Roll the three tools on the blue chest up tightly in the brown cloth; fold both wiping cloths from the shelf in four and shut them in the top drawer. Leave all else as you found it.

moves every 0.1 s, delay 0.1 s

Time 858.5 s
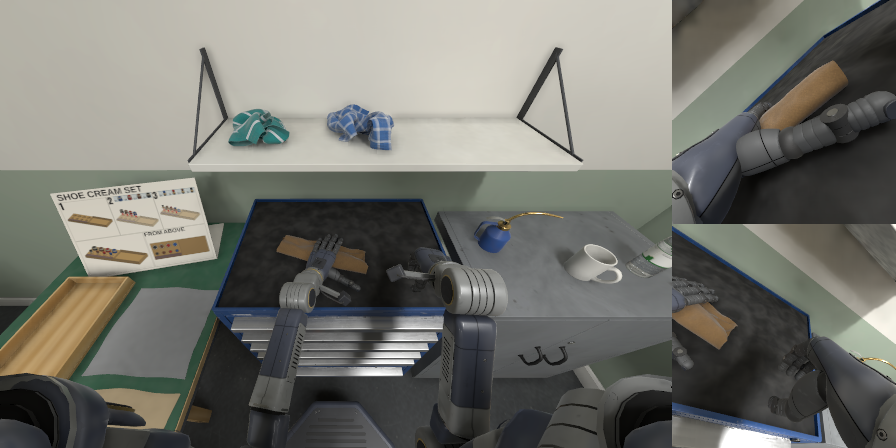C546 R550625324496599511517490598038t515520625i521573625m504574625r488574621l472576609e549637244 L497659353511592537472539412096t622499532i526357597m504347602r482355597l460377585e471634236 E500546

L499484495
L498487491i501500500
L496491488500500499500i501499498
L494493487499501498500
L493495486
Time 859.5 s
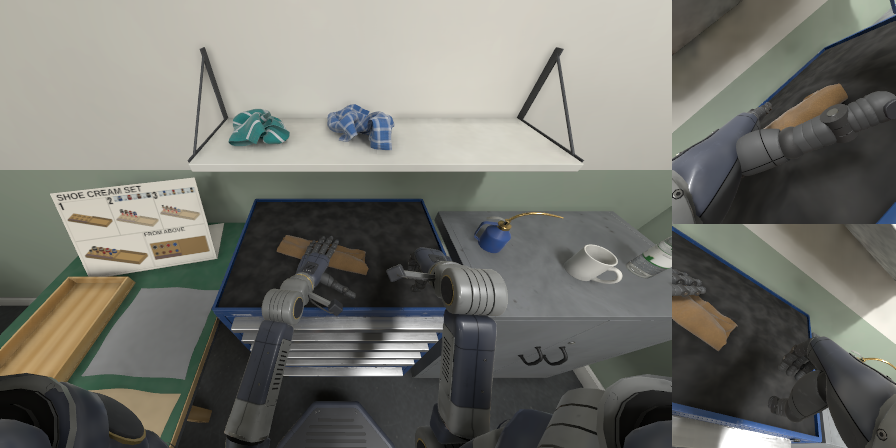C546 R550625324496599511517490598038t515520625i521573625m504574625r488574621l472576609e549637244 L492651342515592537472540413096t622499532i527356596m504347602r482355597l460377585e464634226 E500546

L497500494
hold
hold
L500503499
L500506499
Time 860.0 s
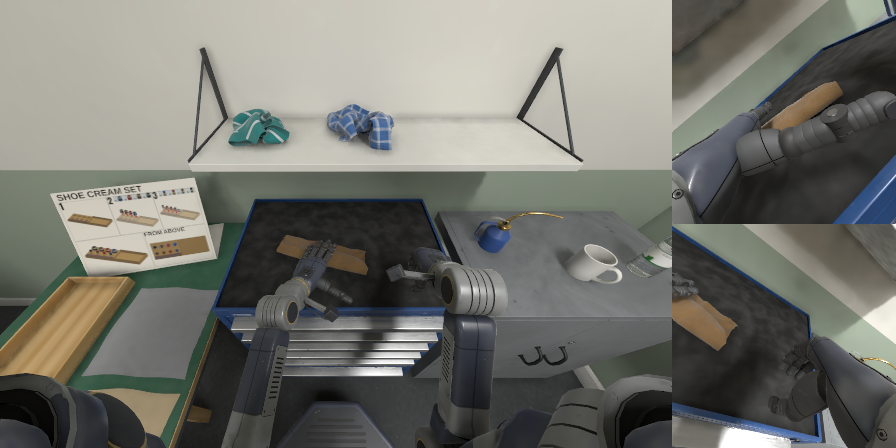C546 R550625324496599511517490598038t515520625i521573625m504574625r488574621l472576609e549637244 L491651340515592536471539413096t622499532i527355596m504347602r482355597l460377585e465633225 E500546

L500507498500500499500
L500507499
L500507499
L499507499
L500507499
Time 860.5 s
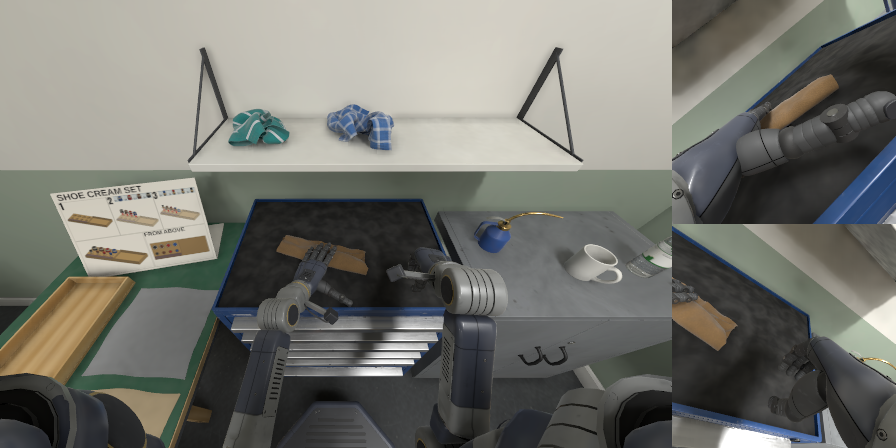C546 R550625324496599511517490598038t515520625i521573625m504574625r488574621l472576609e549637244 L491655340516592536472539413096t622499532i527355596m504347602r482355597l460377585e465633224 E500546

L500507499
L501506501
L502505503498499500500
L501505504
L501505504
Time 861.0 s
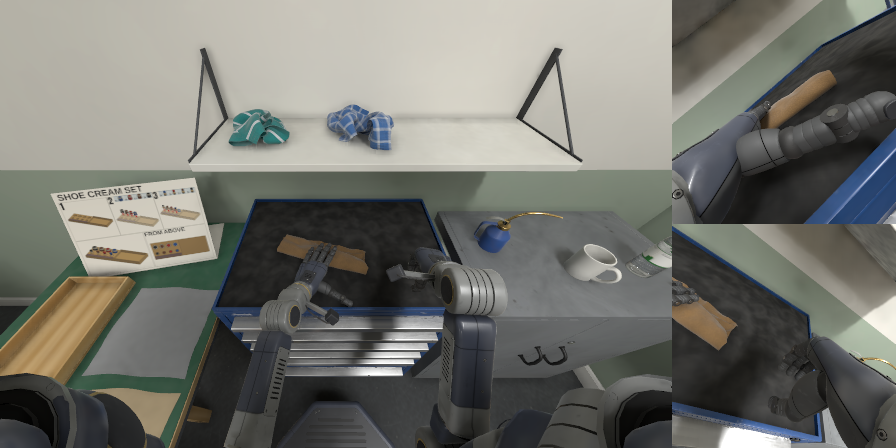C546 R550625324496599511517490598038t515520625i521573625m504574625r488574621l472576609e549637244 L492657342516591537472540413096t622499532i527354594m504346602r482354596l460376583e465633225 E500546

L502505504
L502505504498499500500
L502505504
L502505504
L502505504
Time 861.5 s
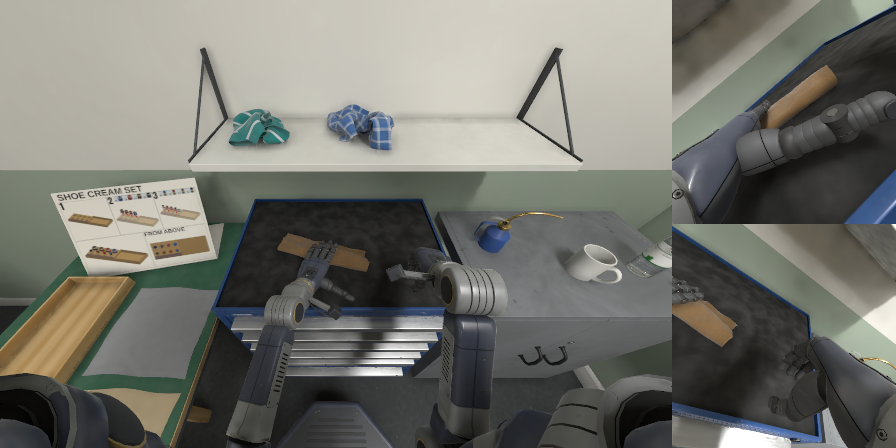C546 R550625324496599511517490598038t515520625i521573625m504574625r488574621l472576609e549637244 L493657345515591538473541413096t622499532i526353593m504346602r482354596l460376583e462635229 E500546

L502505504498499500500
L502505503
L501505503
L501505504l501505506e498501508
L501505504l501507508e501500507
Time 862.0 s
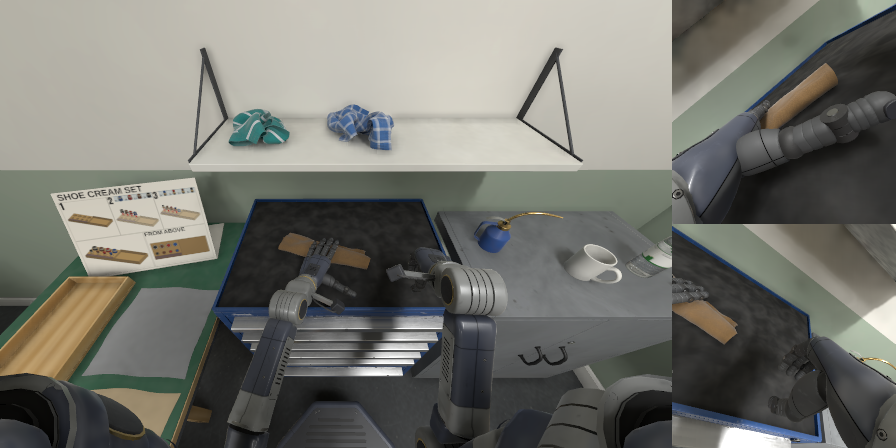C546 R550625324496599511517489598038t515520625i521573625m504574625r488574621l472576609e549637244 L494658348515591538474541413096t622499532i527353593m504347602r482355597l460375582e460636233 E500546

L502505503498499500500l501506507e501500506
L502505503e504500505
L502506503l500503504e507500505
L501506503497499500500e509499505
L501506504i501500500
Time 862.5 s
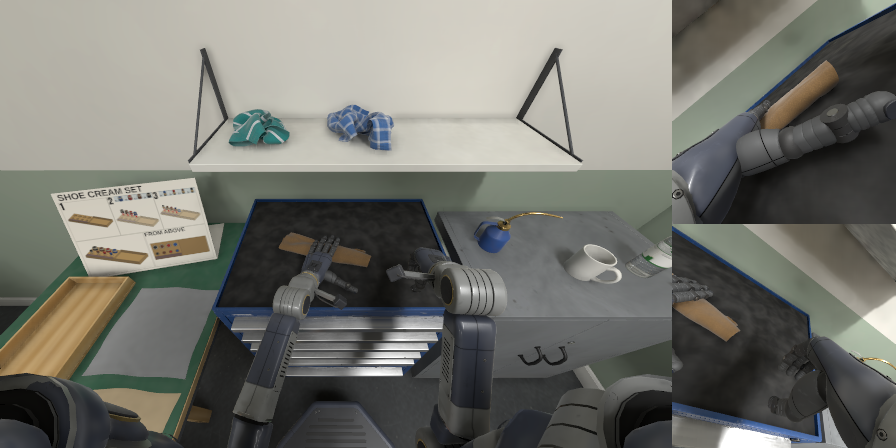C546 R550625324496599511517490598038t515520625i521573625m504574625r488574621l472576609e549637244 L495658351514591539475541412096t622499532i527353593m504347602r482355597l460376584e462635235 E500546

L502506504l500503504
L502506504l500501501
L502506504498499500500i500501502l500500499
L502507504l500497495
L502507504
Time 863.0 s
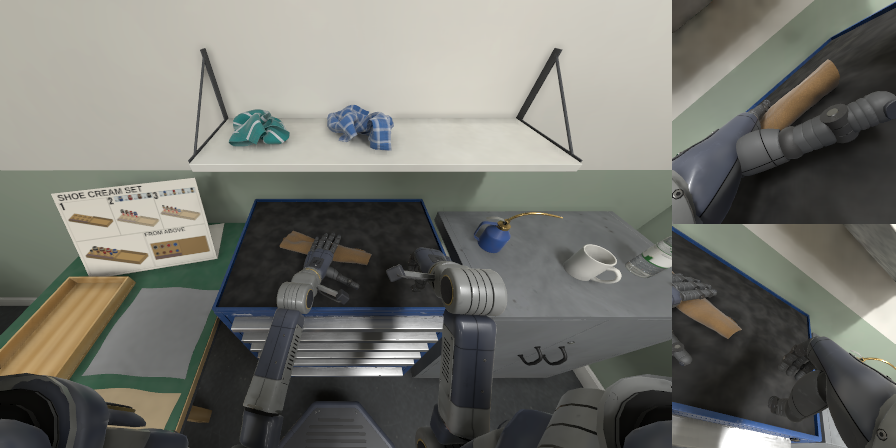C546 R550625324496599511517489598038t515520625i521573625m504574625r488574621l472576609e549637244 L496658354513591539476541412096t622499532i527353593m504347602r482355597l460376583e468634237 E500546

L502507504i499502503l500497495
L502506504
L501506505498499499500l499498497
L501506505i500501501l499499499
Li500500499l500501502
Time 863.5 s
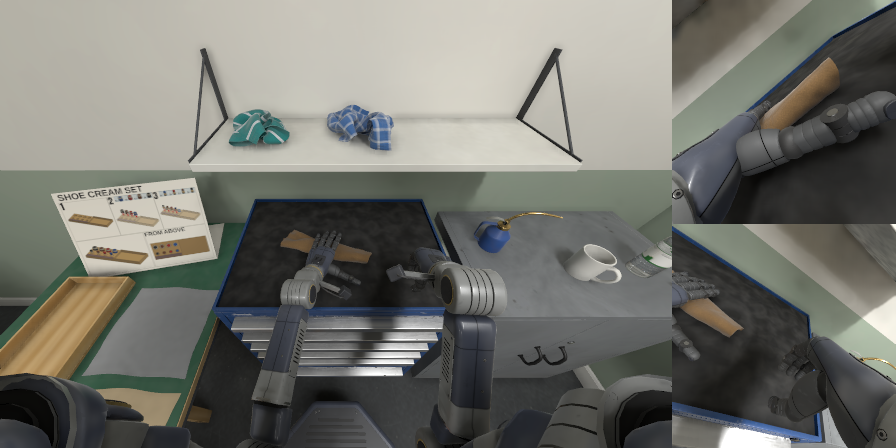C546 R550625324496599511517490598038t515520625i521573625m504574625r488574621l472576609e549637244 L497659357513591539477541412096t622499532i527354594m504347602r482355597l459372578e472633239 E500546

Li501498496l501504505
Li501496494l501504505
Li502496494l501504505
L499504499i502496494
Li500501501
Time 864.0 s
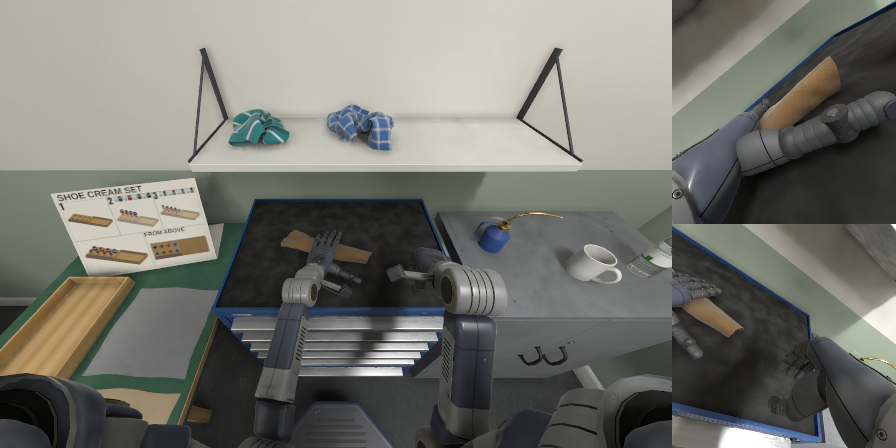C546 R550625324496599511517490598038t515520625i521573625m504574625r488574621l472576609e549637244 L497659358513591539478541411096t622499532i528350588m504346602r482355597l460376583e473633239 E500546

L499504499498500500500i499504505
Li499504506
Li499501502l500502503
Li498499498l500501502
Li498498496l500502503
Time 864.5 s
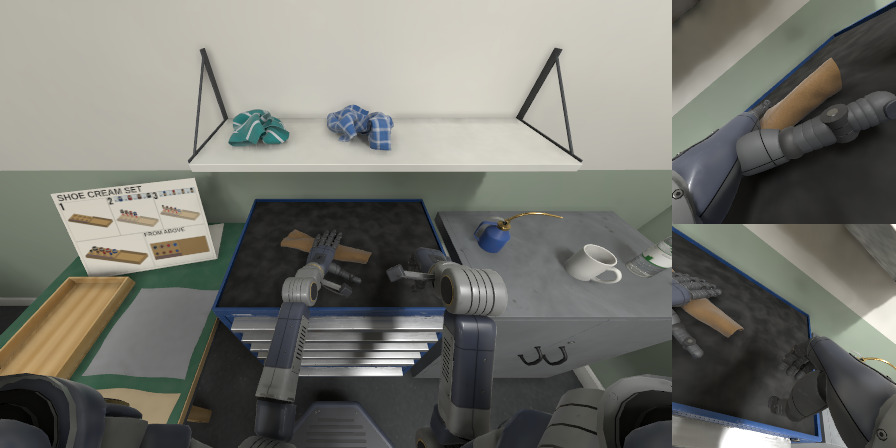C546 R550625324496599511517490598038t515520625i521573625m504574625r488574621l472576609e549637244 L497659358513591538477540411096t622499532i528353592m504347602r482355597l460376583e473633239 E500546

Li499501500l500504504
Li500504505l499502502
hold
Ll500503503
Ll500502503
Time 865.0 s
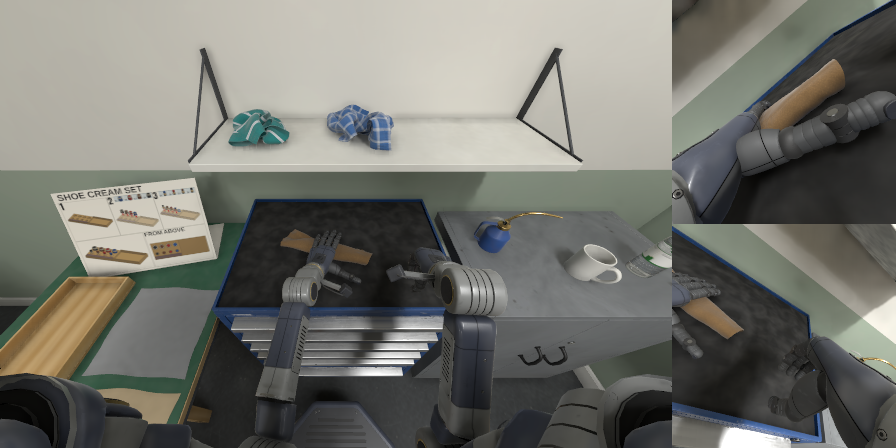C546 R550625324496599511517490598038t515520625i521573625m504574625r488574621l472576609e549637244 L497659358512592538477540411096t622499532i526356595m504346601r482355597l459376583e473633239 E500546

hold
Li500501501l501501502
Ll502504504
Ll501503503
L500501498
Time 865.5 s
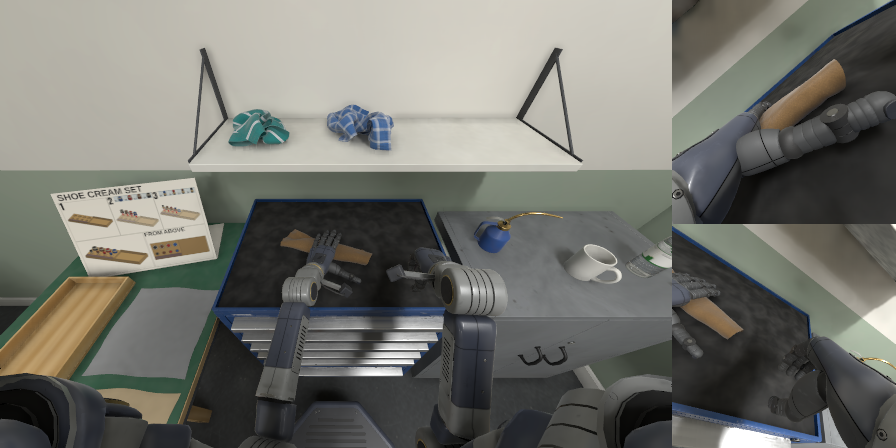C546 R550625324496599511517490598038t515520625i521573625m504574625r488574621l472576609e549637244 L497659358512592538477540411096t622499532i526357596m504347602r482355597l461377585e473633239 E500546

L500495498l500503503
L499490498l500502502
L499486497l500499500
L498487494
L497489492500501500500l500499499
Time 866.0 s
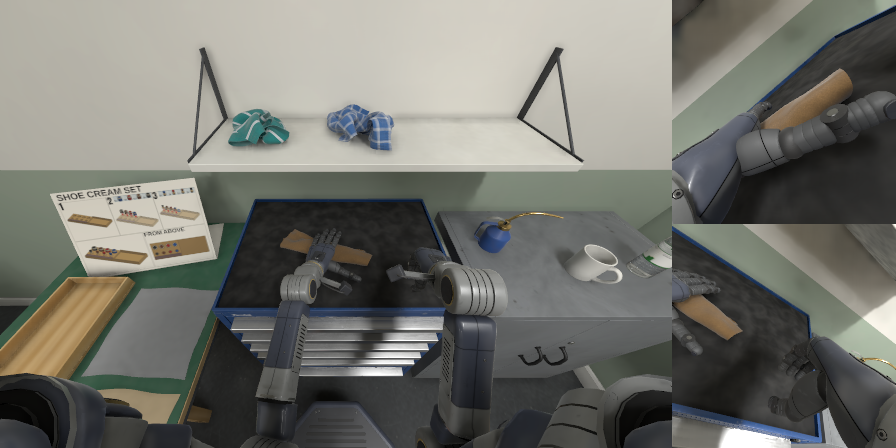C546 R550625324496599511518490598038t515520625i521573625m504574625r488574621l472576609e549637243 L497655356513592537477539411096t622499532i526357596m504347602r482355597l460378586e474633239 E500546

L495492490500502500500l500500499
L494494489500503499500
L494496487
L493496487500502500500
L493498486499503500500
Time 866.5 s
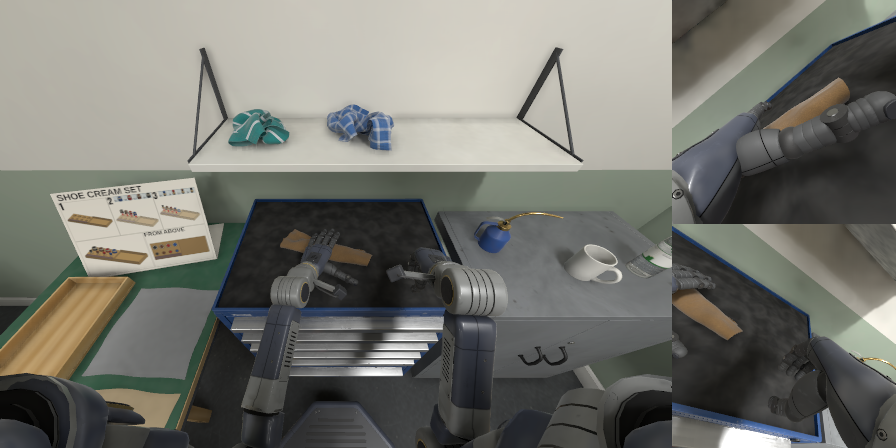C546 R550625324496599511517490598038t515520625i521573625m504574625r488574621l472576609e549637243 L494651351515592537474539412096t622499532i526357596m504347602r482355597l460377585e464635235 E500546

L493500487
L495498492500501500500
L498498496
hold
hold
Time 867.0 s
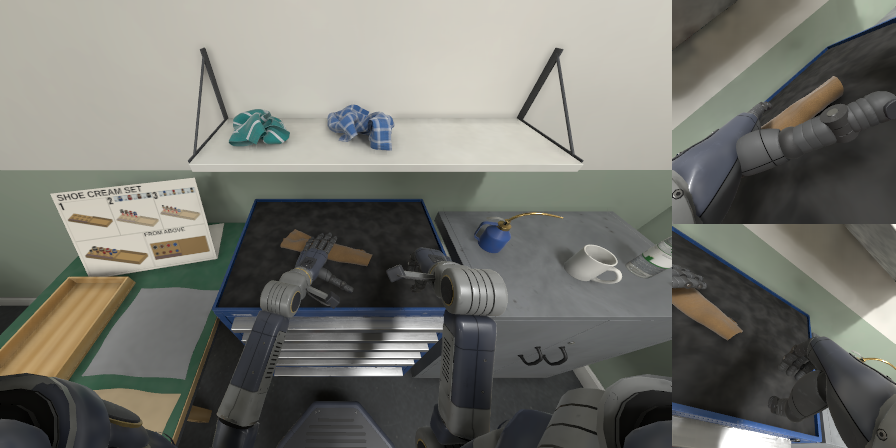C546 R550625324496599511517490598038t515520625i521573625m504574625r488574621l472576609e549637244 L492651347516592536472539412096t622499532i526357596m504347602r482355597l460377585e455636235 E500546

hold
hold
hold
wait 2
L500503498
L499506497
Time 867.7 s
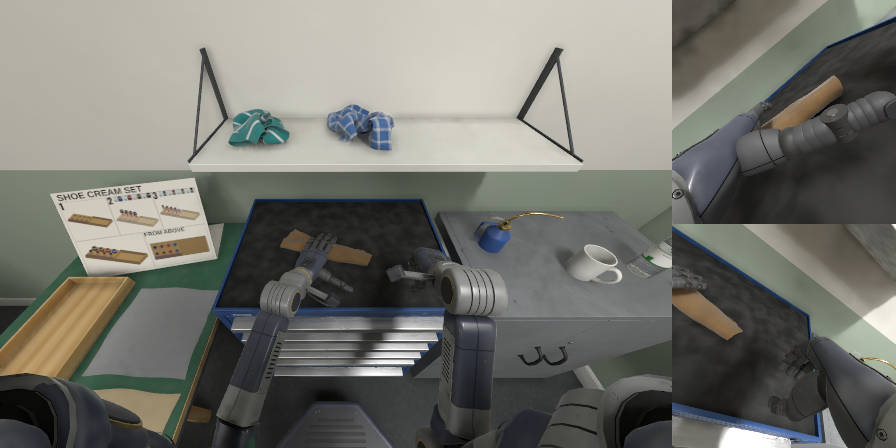C546 R550625324496599511517490598038t515520625i521573625m504574625r488574621l472576609e549637244 L492651347516592535472539412096t622499532i526357596m504347602r482355597l460377585e455636234 E500546

L499507497
L500507498
L500507498
L499508498
L500508498
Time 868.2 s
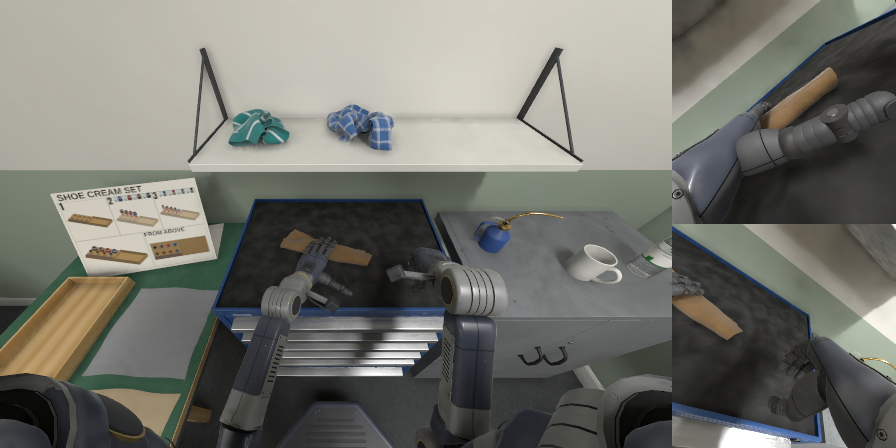C546 R550625324496599511517490598038t515520625i521573625m504574625r488574621l472576609e549637244 L492656346516592536472539412096t622499532i526356595m504347602r482355597l460377585e458636232 E500546

L500507499
L501506501
L502506503499499500500
L502506504l500501502e496502507
L502505504498499500500e499501507
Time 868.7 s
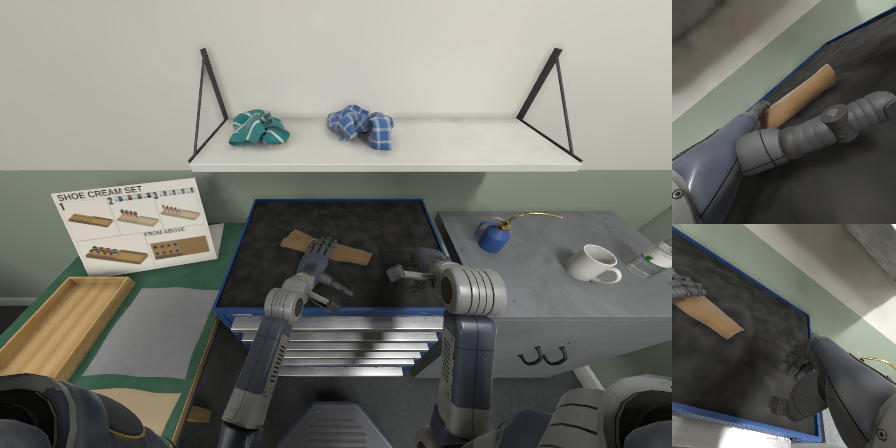C546 R550625324496599511517490598038t515520625i521573625m504574625r488574621l472576609e549637244 L493657348516591538473541413096t622499532i526355594m504346601r482354596l460375582e457636233 E500546

L501505503e504500505
L501505503498499501500e509499504
L502505503
L502505503498499500500
L502505503498498500500
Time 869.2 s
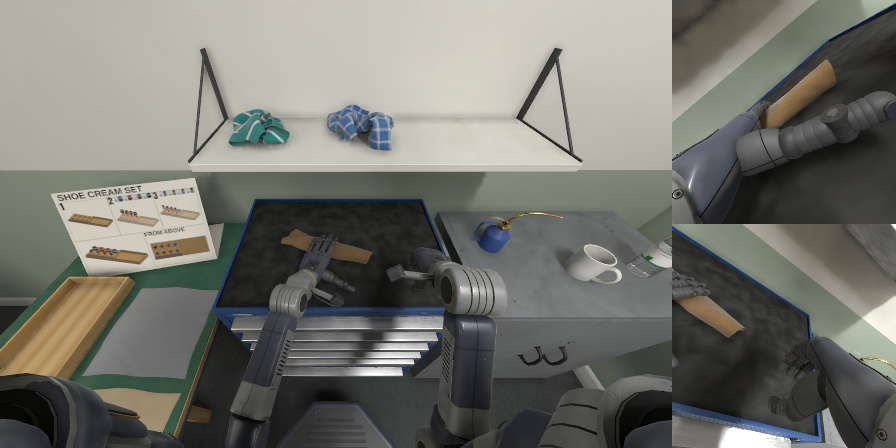C546 R550625324496599511517490598038t515520625i521573625m504574625r488574621l472576609e549637244 L493657351514591538475541412096t622499532i526355595m504346601r482354596l460375582e461636235 E500546

L502505504
L502505504
L502505504497499500500
L502505504
L502505504498499500500
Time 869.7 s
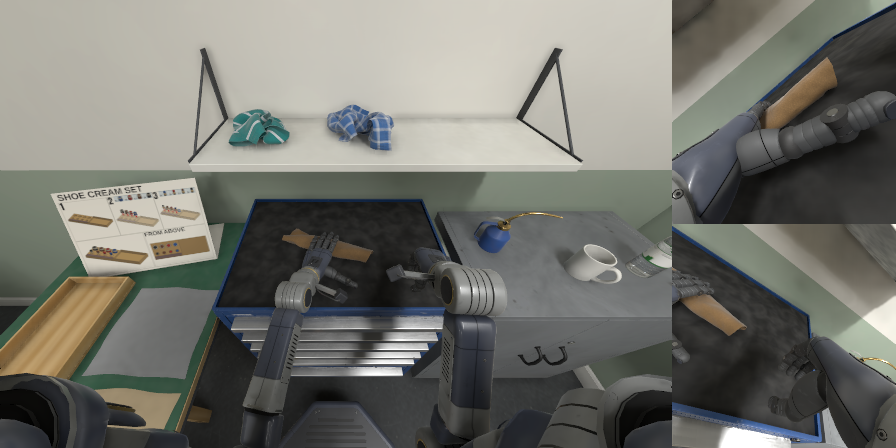C546 R550625324496599511517490598038t515520625i521573625m504574625r488574621l472576609e549637244 L495658354513591539477541412096t622499532i526355595m504346601r482354596l460375582e468634237 E500546

L501506504498498500500
L501506504
L501505504498499500500
L502505504
L502505504498499500500
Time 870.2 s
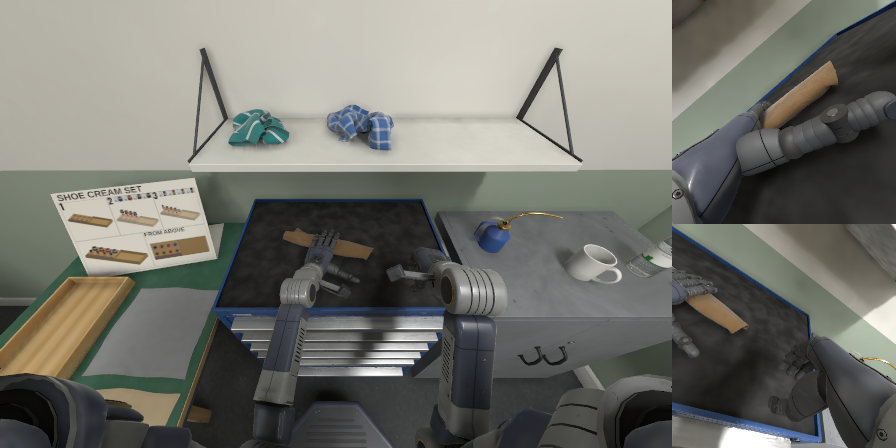C546 R550625324496599511518490598038t515520625i521573625m504574625r488574621l472576609e549637244 L496658358512591539478541411096t622499532i526356595m504346602r482355596l460374582e473633239 E500546

L501505504498498500500
L501505504
L501505504498499499500
L501505504498498499500
L501505505
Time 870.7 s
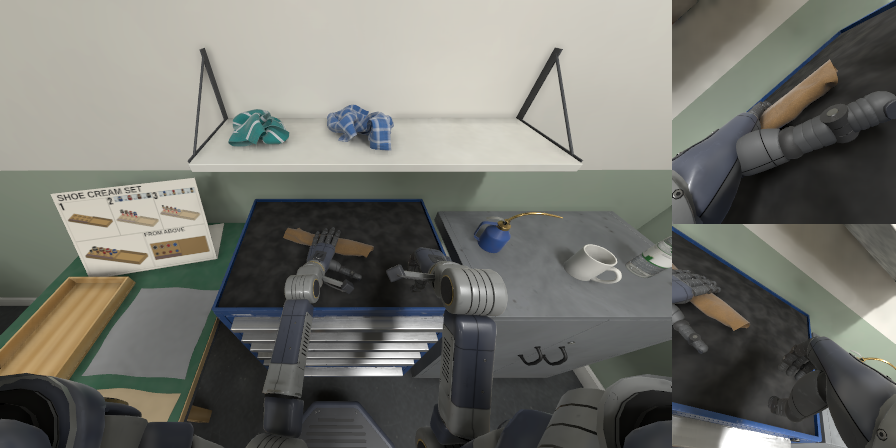C546 R550625324496599511517490598038t515520625i521573625m504574625r488574621l472576609e549637244 L497659361510591539481541411096t622499532i526356596m504346602r482355597l460374582e478631241 E500546

L501505505498499500500
L501506505498499500500
L501505505498498499500
L501505504
L500505502
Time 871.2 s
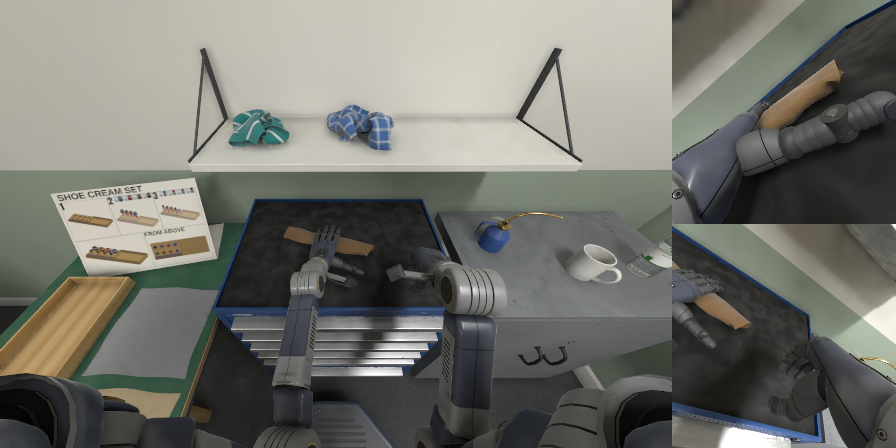C546 R550625324496599511518490598038t515520625i521573625m504574625r488574621l472576609e549637244 L498659364509591540483541410096t622499532i526356596m504346602r482355597l460375582e482629243 E500546

hold
hold
hold
hold
hold
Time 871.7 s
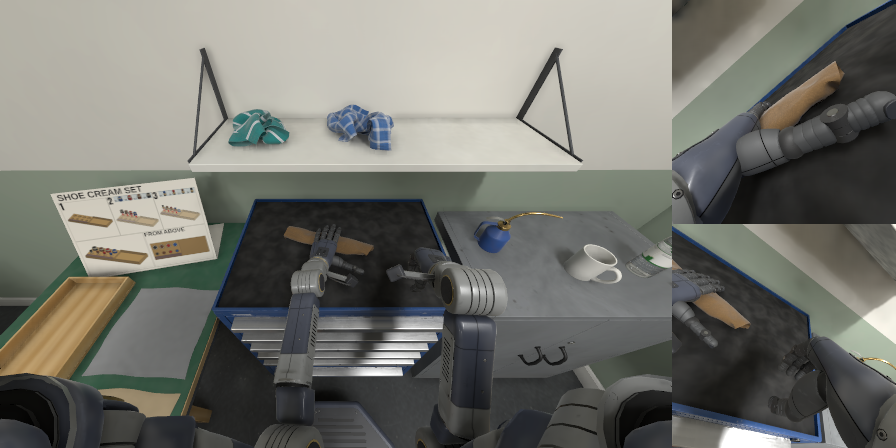C546 R550625324496599511517490598038t515520625i521573625m504574625r488574621l472576609e549637244 L498659364509591540483541410096t622499532i526356596m504346602r482355597l460375582e483629244 E500546

hold
hold
hold
hold
hold
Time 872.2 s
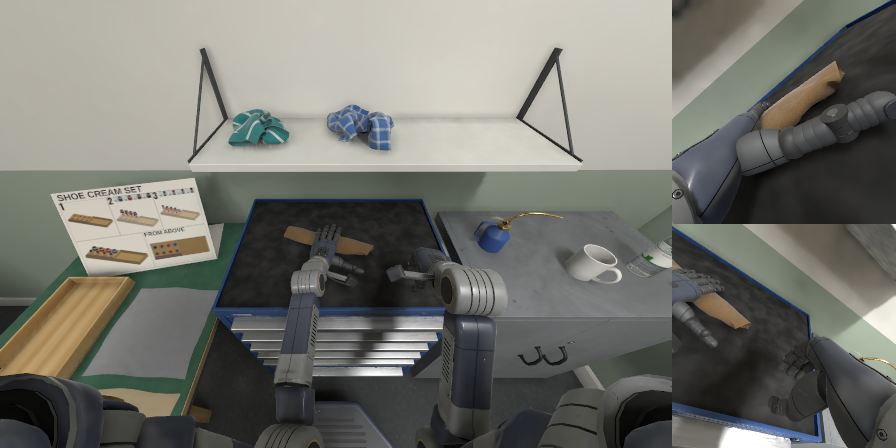C546 R550625324496599511517490598038t515520625i521573625m504574625r488574621l472576609e549637244 L498659364509591540483540410096t622499532i526356596m504346602r482355597l460375582e483629244 E500546

L499504498
L499503498
L499503499
L499502499
L497502499
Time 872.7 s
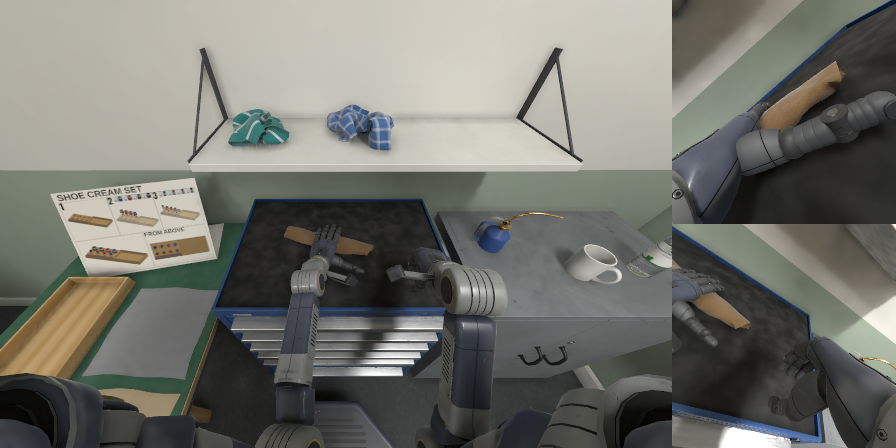C546 R550625324496599511517490598038t515520625i521573625m504574625r488574621l472576609e549637244 L498659364509592539483540410096t622499532i526357596m504347602r482355597l460375582e483629244 E500546

L496502499
L494502500
L492503501
L490503502
L488502502
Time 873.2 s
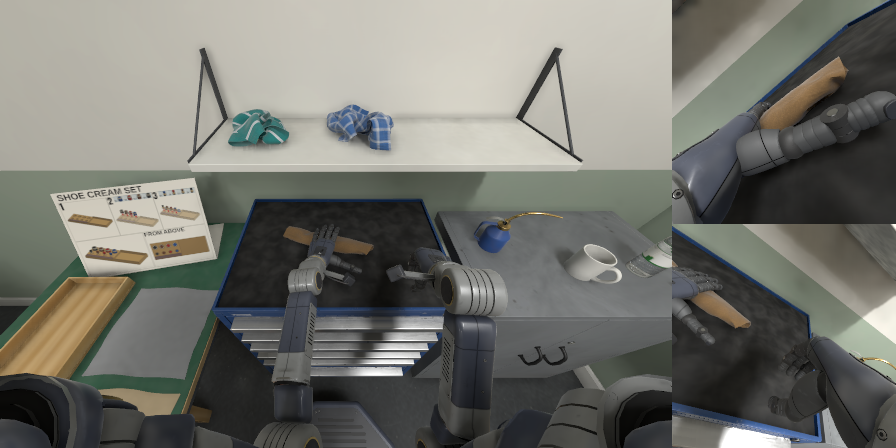C546 R550625324496599511518490598038t515520625i521573625m504574625r488574621l472576609e549637244 L495659365509592539483540410096t622499532i526357596m504347602r482355597l461376584e481629245 E500546

L487502502l499502502
L487502502
L487502502e504498505
L487502503e511494505
L488501503e517491507
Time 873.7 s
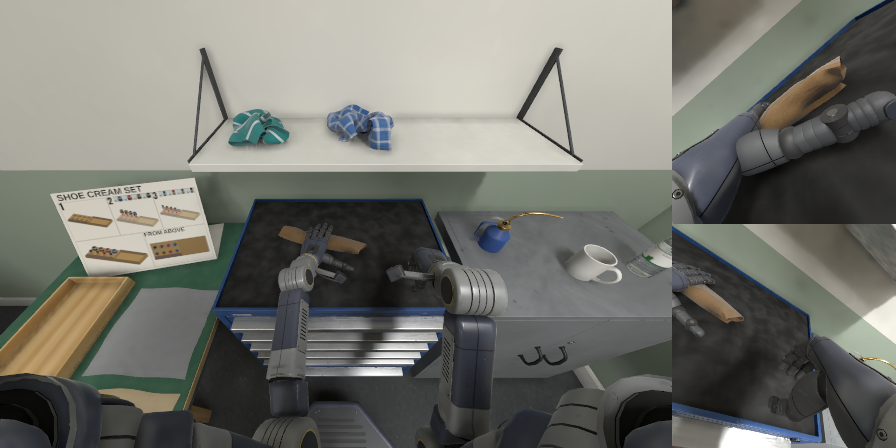C546 R550625324496599511518490598038t515520625i521573625m504574625r488574621l472576609e549637244 L489659366509592539483540410096t622499532i526357596m504347602r482355597l460377585e482629246 E500546

L489501502e524486508
L492502501e529481509
L495503499e528479510
Le518486507
hold
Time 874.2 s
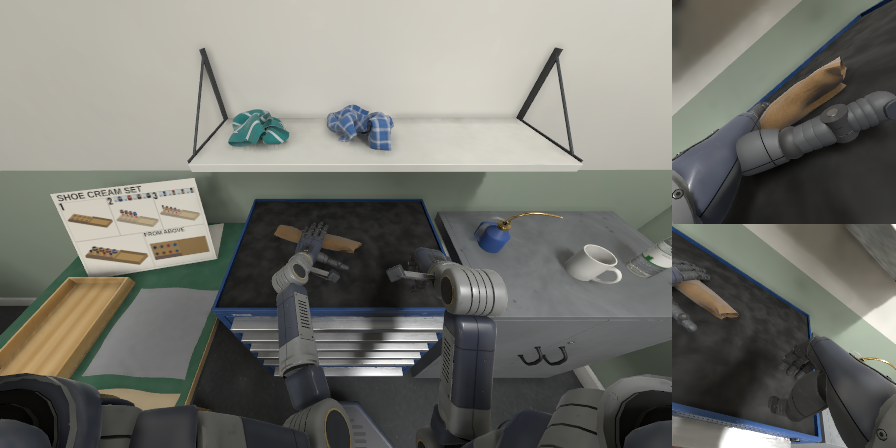C546 R550625324496599511518490598038t515520625i521573625m504574625r488574621l472576609e549637244 L486659367509592539483540410096t622499532i526357596m504346602r482355597l460377584e495621250 E500546

hold
hold
hold
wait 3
L497502499
R499496499e499497501 L497499499e500497502
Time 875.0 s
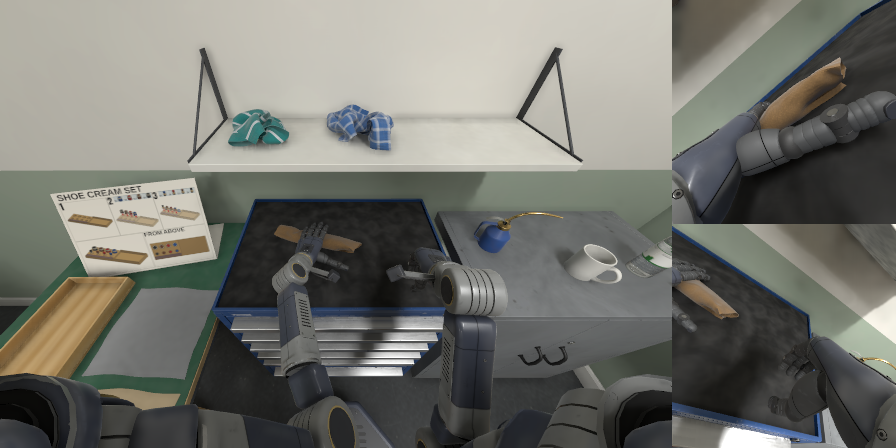C546 R550625324496599511518490598038t515520625i521573625m504574625r488574621l472576609e549637244 L486659367509592539483540410096t622499532i526357596m504346602r482355597l460377584e495620250 E500546

R499490499e499491501 L497493499e500491502
R499484499e499484500 L498485500e499484502
R499479499e498480502 L499478499e500480502
R499474499e495479507 L499474498e502478502
R500475498e495479507 L500475499e502478502
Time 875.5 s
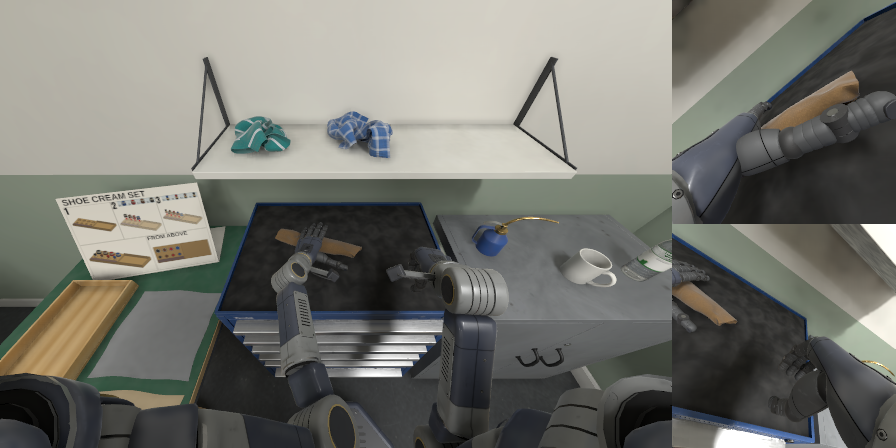C546 R550624324496599511517490598038t515520625i521573625m504574625r488574621l472576609e547636245 L486659367509592538483539410096t622499532i526357596m504347602r482355597l460377585e496619250 E500546

R500478499e498480503 L500478499e501479502
R500482499e501480498 L499481499e499481501
R499482499e501480498 L499481499e499481501
R499480499e501480500 L500480499e500480501
R500478499e499480502 L500479499e500479501
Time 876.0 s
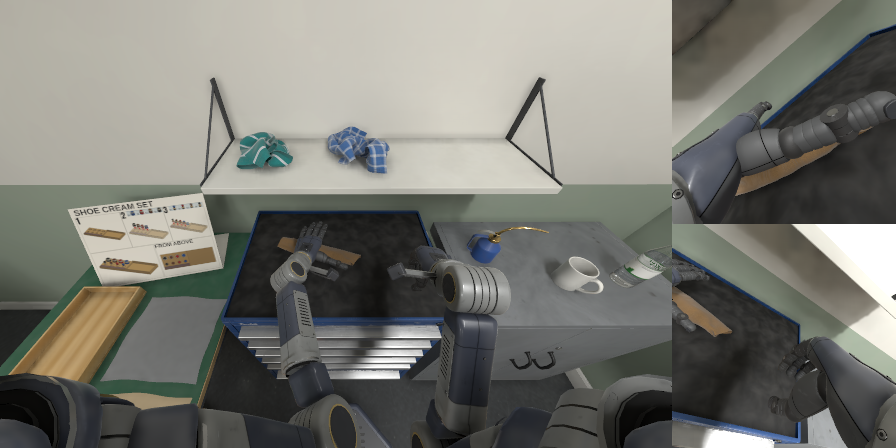C546 R550624324496599511517490598038t515520625i521573625m504574625r488574621l472576609e547635246 L486658367510592538483539409096t622499532i526357596m504347602r482355597l460377585e496618250 E500546

R499479499e499480501 L500479499e500480501
R499481499e501480499 L499481499e499481501
R499480499e500480500 L499480499e500480501
R499480498e500480500 L499480499e500480501
R500480498e500480500 L499480499e500480501
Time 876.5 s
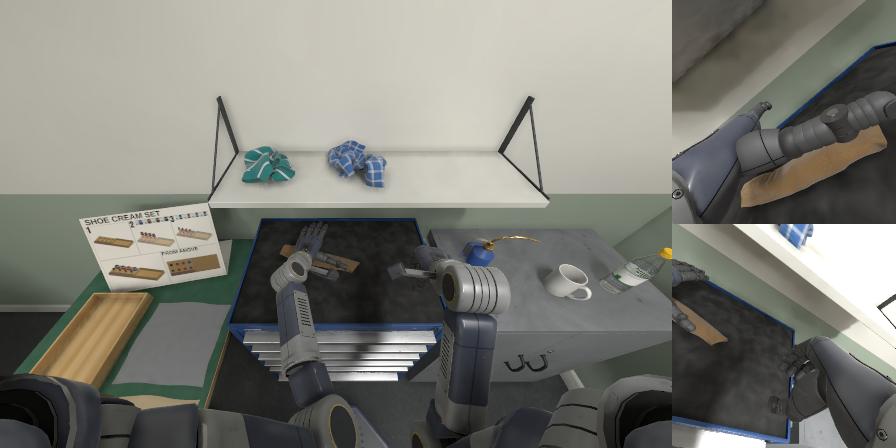C546 R550623324496599511517490598038t515520625i521573625m504574625r488574621l472576609e547636246 L486658367510592538483539410096t622499532i526357596m504347602r482355597l460377585e496619250 E500546

R500483499e503481496 L500483499e499481501
R499489499e506483492 L500488499e497485500
hold
hold
hold
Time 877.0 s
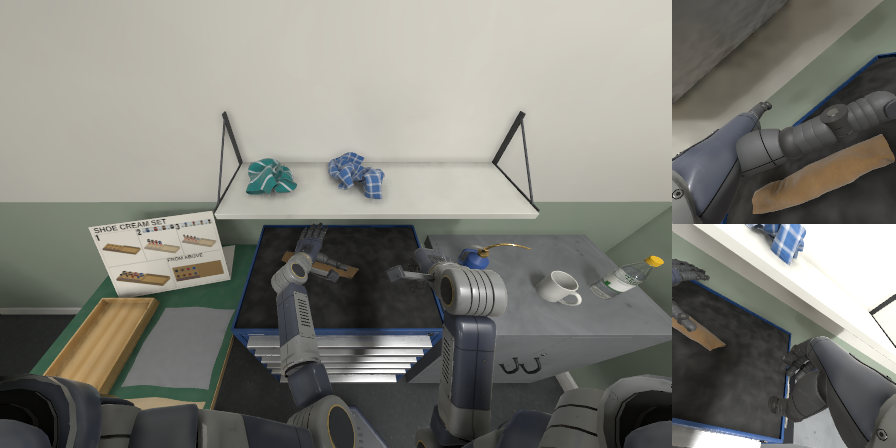C546 R550626324496599511517490598038t515520625i521573625m504574625r488574621l472576609e549637243 L486660367509592538483539409096t622499532i526357596m504347602r482355597l460377585e495621250 E500546

hold
hold
Li500500501
Lt497506515i499505506m500502502r500500501
Lt482515546i498515515m500511510r501506506l501501501
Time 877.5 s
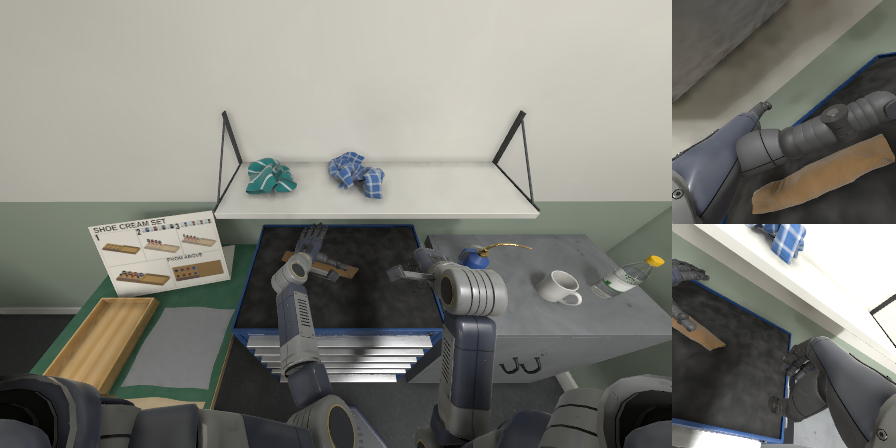C546 R550625324496599511518490598038t515520625i521573625m504574625r488574621l472576609e549637243 L486660367509592538483539410096t622499532i526356597m504347602r482355597l460377585e495620250 E500546

Lt456519568i496524520m500525518r503517515l503503504
Lt427513569i496531521m500538519r504524518l507509510
Lt412501546i497522513m500534512r504523515l510516515
Lt437494523i498514507m500522505r502516508l508512511
Lr501515506
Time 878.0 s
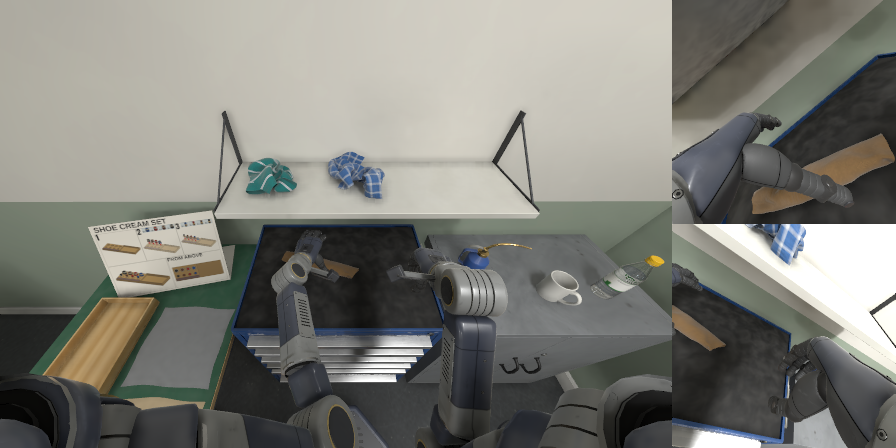C546 R550625324496599511517490598038t515520625i521573625m504574625r488574621l472576609e549637243 L486660367509592538483539410096t536518620i522391623m504388624r487381617l468389598e495620250 E500546

Lt489497501i500502501r501510503l503504503
R499495499t500506499i500496500m500496500r500496500l501495500 L499499495t495495501i500504501m500505500r501510502l502506503
R495479500501499503500m500495500r500495500 L499499480t497487501i500512501m500513500r500514501l501511506
R489463500501499507500i500495500m500495500r500495500l500495500 L499500463t499484501i500513501m500513500r500513500
R485457501501499509500t500503500i500499500m500499500l500498500 L499499456499500499500t500486500i500512500m500513500r500512500
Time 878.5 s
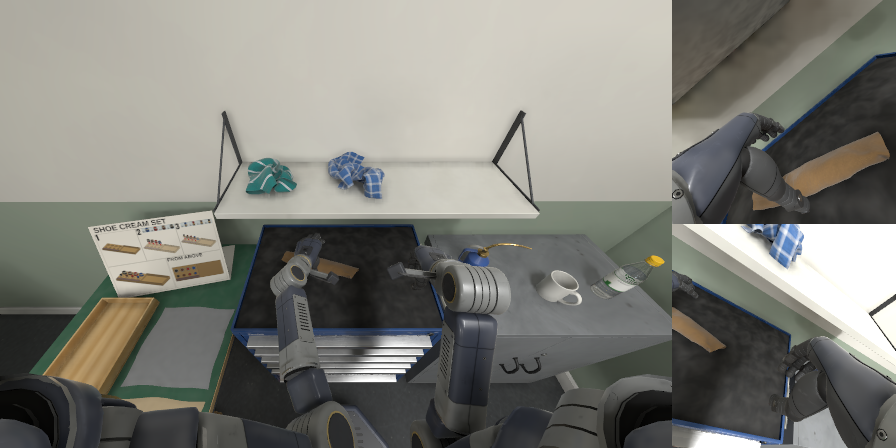C546 R548619324492599512517489598030t515525624i521570625m504570625r488570621l473571609e541635254 L486660361510592538483539410087t515504624i521402625m504402625r487401622l472401605e493622241 E500546

R483457502502499509500t501513497i500494499m500497499e463476554 L497498457499500497500t500492500i500507500l501506503e496499462
R484464504502499508500t500502500i500498500m500499500e446466540 L493496465498500495500t500491500i500506500r500507500l501508503
R485473504501499506500t501509497i500493498m500496499e435459525 L489495473497500493500t500497500i500503500m500503500r500503500l500502501
R483478504499499506500t500493502i500502501m500500501e443458516 L487494476497500492500t500492500i500504500m500503500r500505500l500505501
R480475507499500506500e454456513 L482490475497500491500t500501500i500501500m500501500r500501500l500503500
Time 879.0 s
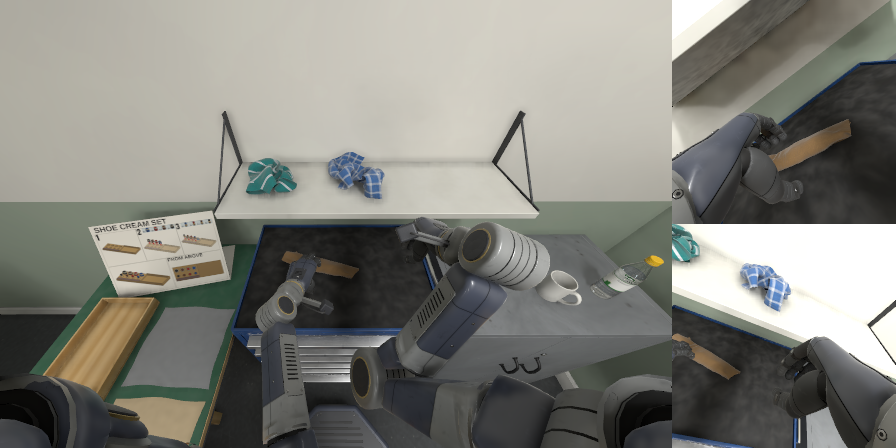C546 R539600327477596514517489598017t516533622i521564624m504566625r488568621l473570609e513616274 L483658342518592536487538409063t515490624i521413625m504412625r488412622l472409609e491622226 E500546

R475469511498501506500e457452510 L476486472496500489500t500494500i500503500m500502500r500502500l500504500
R471469515498501505500i500501500e460450502 L474483472495500487500t500503500i500501500m499502500r500501500l500501500
R470471518498501505500e463451494 L475481475495500486500
R469475520498501506500e467452488 L478482479496501486500
R467479523498501506500e473454485 L481483483496503485500
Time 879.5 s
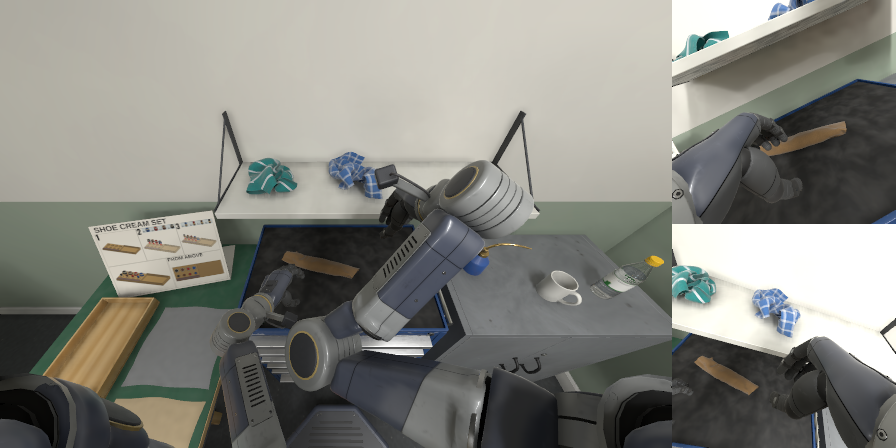C546 R524584335466594510519496598026t515526625i521567625m504567626r488568621l473570609e491588274 L471649328538588530495534406059t515490624i521416625m504415625r488415622l472413609e488624225 E500546

R466486525498501506500e483467487 L483483486496504485500
R466493527498501506500e492483493 L484482487496503485500
R467497530498501505500 L485482487496503485500
R469499533499501504500 L485482488497503485500
R471500534499501504500 L486482489497503485500
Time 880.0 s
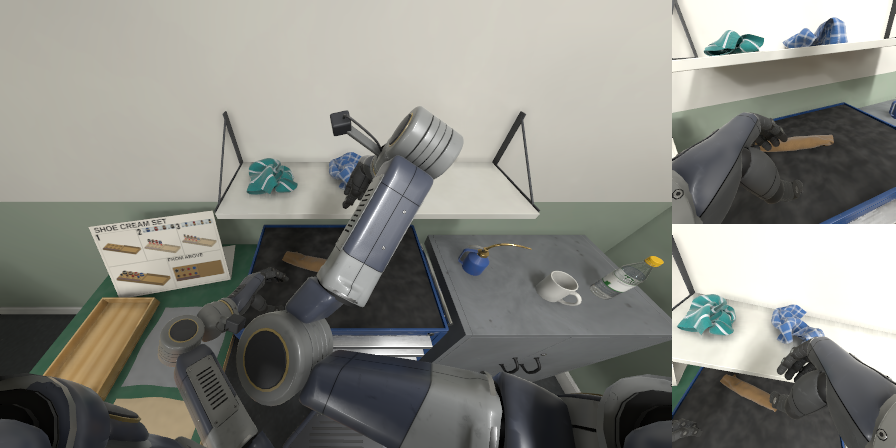C546 R505579351457590506520503598026t515526625i521567625m504567626r488568621l473570609e487577272 L463639320563575521499528404060t515491624i521416625m504415625r488415622l472413609e479630233 E500546

R472500534498501504500 L487482489496504485500
R472500534498501503500 L489481491496504485500
R472501534498500503500 L490481492497503485500
R471503533499500504500 L491481493497503485500
R471505532499501503500 L492480494497503485500
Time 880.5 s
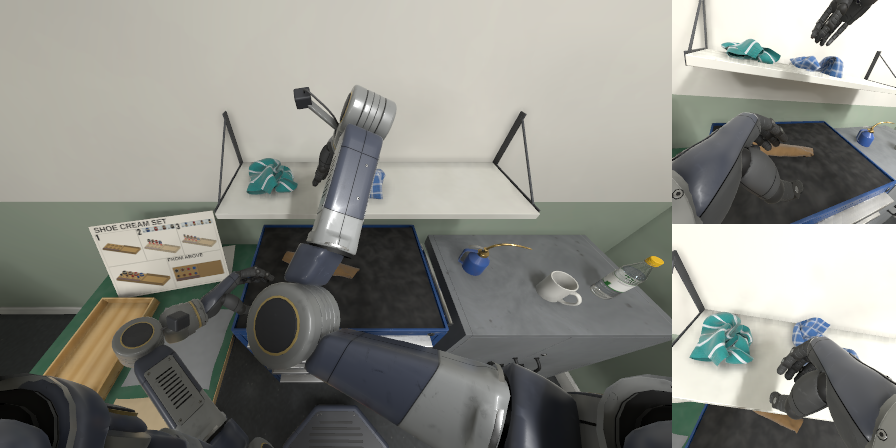C546 R488579370452588502520509598026t515526625i521567625m504567626r488568621l473570609e491572280 L457628315583554513500522403060t515491624i521416625m504415625r488415622l472413609e466635237 E500546

R472513529499501502500 L494480496497503485500
R475522525 L496480497497503486500
R484520516 L498485498497503490500
R495509505 L500493498499501496500
R502502500
